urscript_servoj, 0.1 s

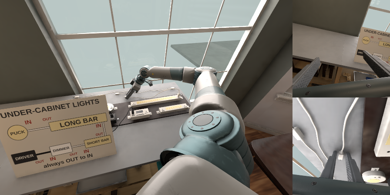R joints 52 74 -60 96 -89 51 159, 639 -478 17, 45 33 -83, -58 81 0, 26. L joints -15 53 56 125 -76 74 -1, 461 471 274, 76 -55 -35, -45 -83 32, 128. Torso joints 637. Base. Head -50 41. Camera 107 -65 571, 48 -58 -65, -77 -64 0
servoj([0.9040, 1.2917, -1.0531, 1.6692, -1.5555, 0.8928, 2.7803]) # right
rq_move(204) # right
servoj([-0.2556, 0.9332, 0.9787, 2.1810, -1.3228, 1.2911, -0.0202]) # left
rq_move(0) # left
set_torso([0.637])
set_base([0.000, 0.000, 0.0000])
set_head([-0.8768, 0.7108])

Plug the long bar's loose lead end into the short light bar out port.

servoj([0.9051, 1.2899, -1.0533, 1.6689, -1.5567, 0.8947, 2.7822]) # right
rq_move(255) # right
servoj([-0.2554, 0.9337, 0.9778, 2.1807, -1.3230, 1.2906, -0.0202]) # left
set_base([0.000, 0.000, 0.0004])
